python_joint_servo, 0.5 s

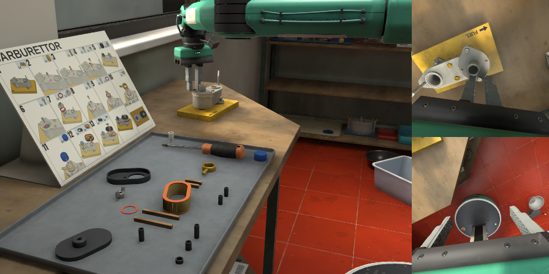R joints 103 37 -86 115 -76 96 -101, 487 -118 259, 0 0 -100, 0 -100 0, 110. L joints 88 20 -94 59 91 -84 -164, 755 144 90, 0 0 -100, 40 92 0, 18. Torso joints 569. Base. Camera -62 1171 404, 56 -75 -34, -80 -60 1
right.servo_j([1.792, 0.644, -1.495, 2.004, -1.324, 1.684, -1.761])
right.gripper.move(0.110)
left.servo_j([1.539, 0.341, -1.649, 1.036, 1.587, -1.470, -2.854])
left.gripper.move(0.018)
torso.move(0.569)
base.move(0.000, 0.000, 0.000)

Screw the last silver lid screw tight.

right.servo_j([1.796, 0.643, -1.496, 2.002, -1.321, 1.684, -1.761])
left.servo_j([1.566, 0.335, -1.681, 1.024, 1.622, -1.466, -2.435])
left.gripper.move(0.013)
torso.move(0.567)
